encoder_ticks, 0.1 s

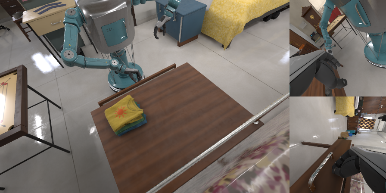R joints 82 35 -105 101 0 -26 16, 577 -50 667, 73 1 -69, -1 100 1, 0, tips 15 41 124, 22 51 126, 5 46 122. L joints 84 73 -63 117 115 -73 -51, 436 257 863, 0 0 -100, 0 100 0, 46, tips 15 -17 125, 21 -77 126, 4 -77 125. Torso joints 155. Base. Camera 1241 -281 1430, -55 21 -81, 51 85 -12
2976,2446,849,3194,2047,1750,2229,0,15,41,124,22,51,126,5,46,122,3008,2884,1326,3376,3357,1213,1472,46,15,-17,125,21,-77,126,4,-77,125,155,0,0,2048

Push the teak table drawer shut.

2992,2426,848,3135,2064,1784,2222,0,16,44,123,20,48,125,4,49,124,3008,2882,1326,3373,3356,1212,1471,46,15,-16,125,21,-77,126,4,-78,125,155,0,0,2048
